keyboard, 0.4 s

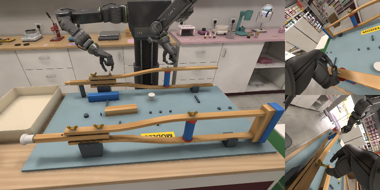R -190 361 798, 14 95 -29, 99 -11 10, 10, tips 13 24 104, 13 55 105, 6 36 62, -8 34 55, -18 33 50. L 145 349 832, 0 100 -1, -75 1 67, 9, tips 15 -24 91, 15 -52 92, 5 -38 54, -8 -35 49, -18 -35 44. Base. Camera 551, -1 55 83, 100 1 0

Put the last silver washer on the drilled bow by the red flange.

L> a1 w1 x9
